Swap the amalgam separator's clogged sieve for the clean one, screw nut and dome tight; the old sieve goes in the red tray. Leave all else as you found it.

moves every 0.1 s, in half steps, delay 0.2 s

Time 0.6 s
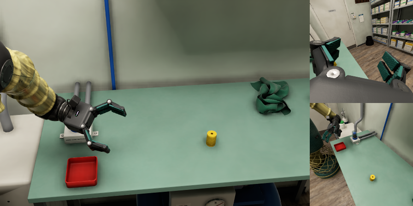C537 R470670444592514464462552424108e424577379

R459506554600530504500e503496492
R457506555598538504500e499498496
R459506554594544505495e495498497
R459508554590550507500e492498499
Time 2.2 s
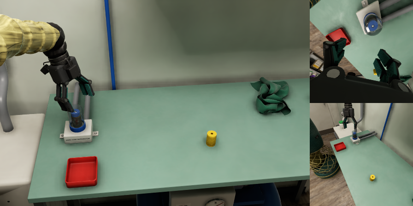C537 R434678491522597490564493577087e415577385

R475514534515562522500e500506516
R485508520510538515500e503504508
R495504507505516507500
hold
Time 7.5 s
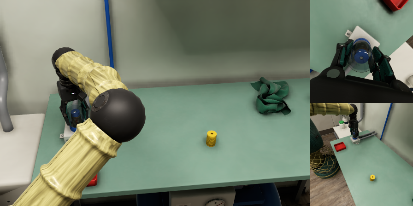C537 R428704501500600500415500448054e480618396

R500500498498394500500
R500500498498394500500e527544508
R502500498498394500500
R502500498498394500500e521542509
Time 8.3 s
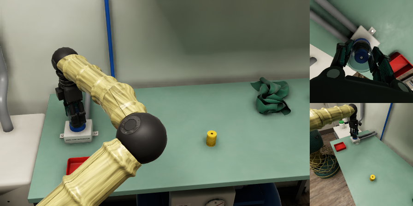C537 R427704501500600500557500418054e492637399

R500500500498396498500e514538510
R500500500498398498500
R500500500500404498500e507528509
R500500500500416498500
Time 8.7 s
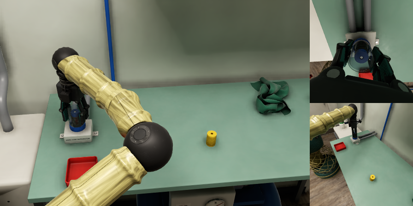C537 R428703501500600500599500483054e495645401

R498500500500440498500
R498500500500472498500
hold
hold
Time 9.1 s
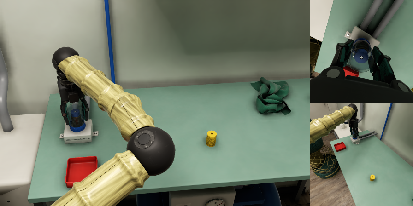C537 R428703501500600500593500536054e497650402

hold
hold
R498502500
R496502501
hold
hold
R496502501500500498516
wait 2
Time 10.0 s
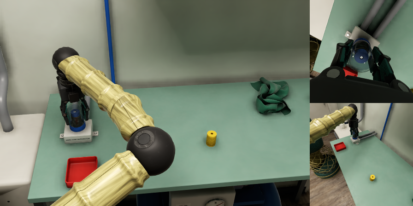C537 R428703501500600500593500537055e497650402

hold
R500500500500518500500e500502502
R500500500500548500500
R500500500500574500500e493480495
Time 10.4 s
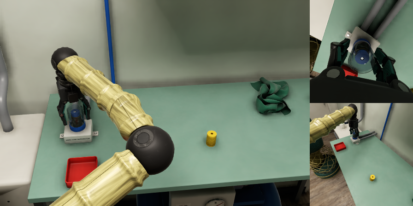C537 R427704501500600500595500532070e497650403

R498498500500590500500
R500498500500598500500e491472493
R500498500502604500500
R500498500500606500500e487464492
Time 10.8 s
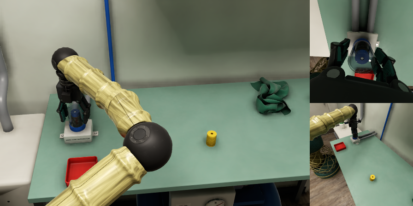C537 R427704501500600500598500478070e495646402

R500498500500606500500e485466494
R500500500500606500500
R500500500500606500500e481462493
R498498498500606498500e481464493
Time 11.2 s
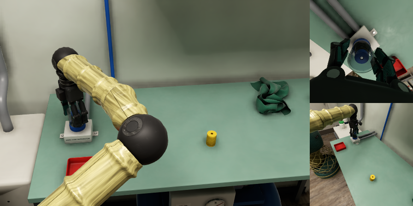C537 R428704501500600500542500409070e491636399

R498498500500606498500
R498498500500604500500e477458491
R500498500500606500500e477460491
R500500500500606500500
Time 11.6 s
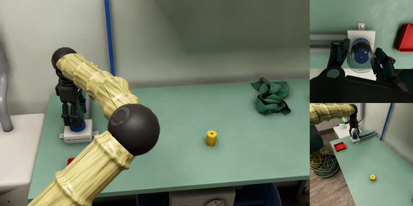C537 R427704501500600499473500404070e488630398

R500498500500606500500e469456492
R498498500500608498500e467456493
R500500500500610498500
R500498500502610500500e456450492
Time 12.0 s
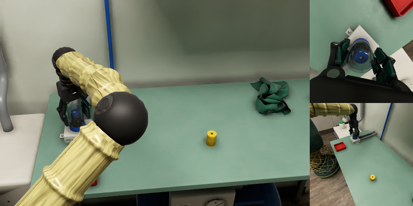C537 R427704501500600499407500464070e479618396

R498496500502610500500
R500498498500612500500e447450495
R500500500500616500500e441450498
R500500500500616500500e435450499
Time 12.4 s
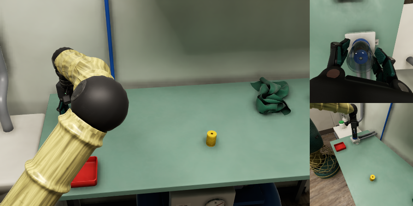C537 R427704501500600500411500547070e468607395

R498498498500616500500e427450500
R498498500500616498500e421450501
R500498500500616498500
R500498500500616500500e412456505
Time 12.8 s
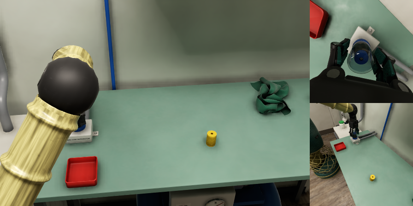C537 R427704501500600500470500595070e457598395

R500498500500616500500e412462507
R500498500500616500500
R498498500500612498500e402472510
R498498500500598498500
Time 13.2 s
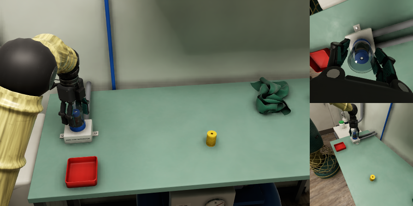C537 R428704501500600500556501583070e438589396

R500500500500578500460
R502500500500544500460
R500500500500512498460e492498499
R500500500500500498460
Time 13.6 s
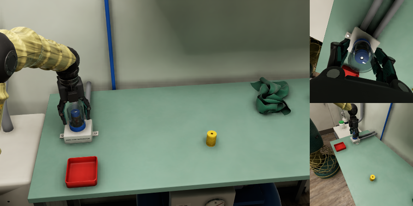C537 R427704501500600499596501530066e419584399

R498500498500498500490
R498500498500498500490
R498500498500498500490
hold
